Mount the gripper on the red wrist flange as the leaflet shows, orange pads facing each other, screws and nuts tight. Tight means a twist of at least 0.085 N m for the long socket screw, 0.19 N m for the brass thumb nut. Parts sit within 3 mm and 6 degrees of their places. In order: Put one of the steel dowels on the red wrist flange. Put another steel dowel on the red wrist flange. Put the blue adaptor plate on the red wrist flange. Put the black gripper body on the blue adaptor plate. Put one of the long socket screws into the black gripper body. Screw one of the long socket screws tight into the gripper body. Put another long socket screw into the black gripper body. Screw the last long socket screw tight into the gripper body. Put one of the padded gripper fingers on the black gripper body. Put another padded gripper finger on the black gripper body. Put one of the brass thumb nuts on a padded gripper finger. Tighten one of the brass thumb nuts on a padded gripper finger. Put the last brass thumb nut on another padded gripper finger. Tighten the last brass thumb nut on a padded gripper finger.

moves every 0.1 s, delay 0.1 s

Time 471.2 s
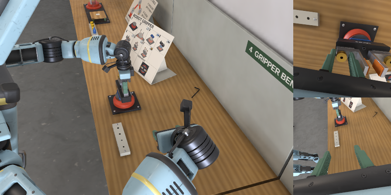C539 R515643388478558579596499527060e468631301 L474700515500600500482500598032e397646513

L500500500500477501500
L500500500500456500500
L500500500500447500500
L500500500500446500500
L500500500500446500500
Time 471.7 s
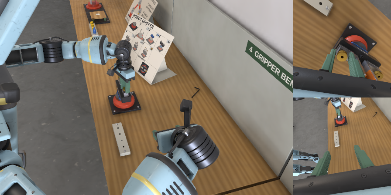C539 R515643388478558579596499527060e468631301 L475700514499600500432500574032e398646512

L500501500500445500500
L500501500500446500500
L500500500500446500500e500507498
L500499500500445500500
L500500500500445500500
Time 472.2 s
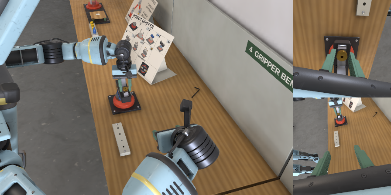C539 R515643388478558579596499527060e468631301 L475700515500600500402499479032e398648511

L501500500501446500500
L500501500500446500500
L500500500500446500500
L500500500500446500500
L500500499500445500500
